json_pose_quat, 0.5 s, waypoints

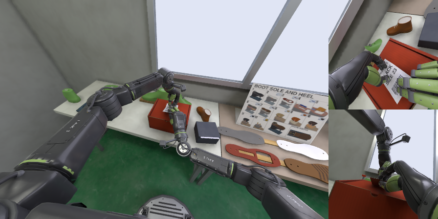R 547 38 147, 83 44 -36, 45 -13 88, 2, tips 15 40 124, 23 56 125, 6 58 125, -10 42 57, -22 41 52. L 619 32 138, -22 15 -96, -80 55 26, 22, tips 15 -27 124, 23 -63 125, 6 -66 125, -10 -40 66, -21 -40 59. Base. Camera 103 11 609, 70 10 -70, 14 -99 0
{"right": {"position": [0.547, 0.038, 0.147], "rotation": [0.208, 0.535, 0.626, 0.528], "gripper": 0.002, "thumb": [0.015, 0.040, 0.124], "index": [0.023, 0.056, 0.125], "middle": [0.006, 0.058, 0.125], "ring": [-0.010, 0.042, 0.057], "little": [-0.022, 0.041, 0.052]}, "left": {"position": [0.619, 0.032, 0.138], "rotation": [0.063, 0.462, -0.877, -0.117], "gripper": 0.022, "thumb": [0.015, -0.027, 0.124], "index": [0.023, -0.063, 0.125], "middle": [0.006, -0.066, 0.125], "ring": [-0.010, -0.040, 0.066], "little": [-0.021, -0.040, 0.059]}, "base": [0.000, 0.000, 0.000]}

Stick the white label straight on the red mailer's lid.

{"right": {"position": [0.546, 0.038, 0.148], "gripper": 0.018, "thumb": [0.015, 0.028, 0.124], "index": [0.024, 0.060, 0.125], "middle": [0.006, 0.061, 0.125], "ring": [-0.010, 0.041, 0.062], "little": [-0.022, 0.040, 0.056]}, "left": {"position": [0.618, 0.034, 0.132], "rotation": [0.066, 0.462, -0.876, -0.122], "gripper": 0.029, "index": [0.025, -0.074, 0.127], "middle": [0.007, -0.068, 0.127]}}
